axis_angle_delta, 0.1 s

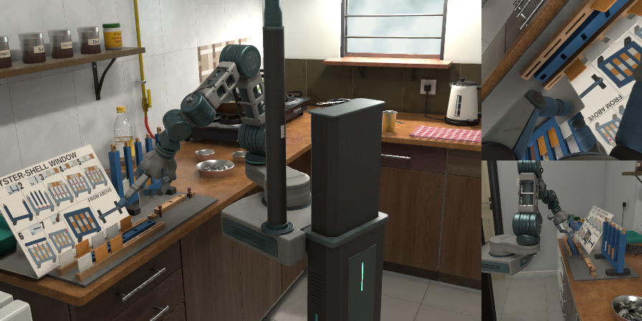R 350 314 968, 47 17 -87, 81 30 50, 0, tips 0 5 148, 126 0 136, 0 20 158, -127 0 135. Base. Camera -1014 1099 1548, 73 -62 -30, -66 -75 -4

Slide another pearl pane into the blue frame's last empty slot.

position: 3.6 -3.7 2.4; rotation: -0.52 -0.41 -0.75 0.3; thumb: 0.0 0.3 -0.2; index: 0.0 0.0 0.0; middle: 0.0 -0.9 -0.4
base: 0.0 0.0 0.0
